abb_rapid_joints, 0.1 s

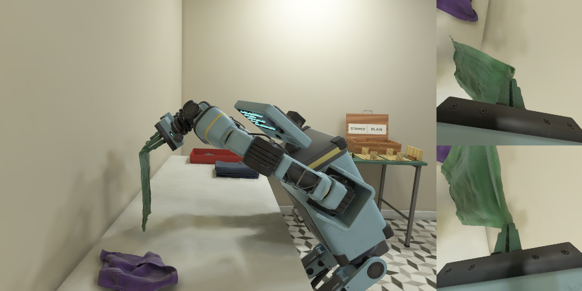R joints 151 27 -89 78 -106 67 -38, 713 -126 370, 80 15 -58, 58 0 81, 3. L joints 153 20 -92 74 -106 67 -34, 715 82 372, 81 -14 -57, 58 0 81, 3. Torso joints 310. Base. Camera 599 1206 597, -12 -98 -19, -99 12 3
T_ROB_R: MoveAbsJ [150.6,27.0,-89.1,77.9,-106.1,67.3,-38.1], vmax, fine, tool0;
T_ROB_R: g_MoveTo 3.1;
T_ROB_L: MoveAbsJ [152.6,20.4,-92.3,74.1,-105.8,66.7,-34.5], vmax, fine, tool0;
T_ROB_L: g_MoveTo 3.0;
Set_torso [310.4];
Set_base [0.0,0.0,0.0];

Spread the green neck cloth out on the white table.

T_ROB_R: MoveAbsJ [148.9,27.7,-89.8,79.6,-107.1,66.4,-36.7], vmax, fine, tool0;
T_ROB_R: g_MoveTo 0.8;
T_ROB_L: MoveAbsJ [151.8,21.2,-94.3,76.1,-106.1,65.0,-32.4], vmax, fine, tool0;
T_ROB_L: g_MoveTo 0.8;
Set_base [0.0,-0.2,0.0];
